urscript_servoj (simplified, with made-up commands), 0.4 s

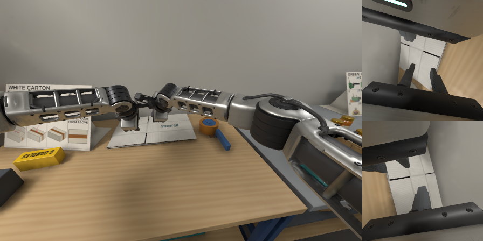R joints 93 -3 -95 52 72 -43 -40, 661 121 151, 63 42 -65, 69 8 72, 0. L joints 101 38 -102 94 60 -67 -19, 607 185 136, 64 8 -77, -76 -9 -64, 39. Torso joints 349. Base. Camera 130 -1 426, 86 -1 -50, -1 -100 0
right: servoj([1.6262, -0.0454, -1.6629, 0.9098, 1.2617, -0.7480, -0.6952])
right: rq_move(255)
left: servoj([1.7571, 0.6671, -1.7837, 1.6417, 1.0538, -1.1744, -0.3317])
left: rq_move(164)
set_torso([0.349])
set_base([0.000, 0.000, 0.0000])

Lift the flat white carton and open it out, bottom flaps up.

right: servoj([1.5409, -0.0785, -1.6989, 0.8603, 1.2089, -0.6702, -0.6841])
left: servoj([1.7171, 0.6755, -1.7984, 1.6446, 1.0085, -1.1458, -0.3056])
set_torso([0.350])
set_base([0.000, 0.000, 0.0001])
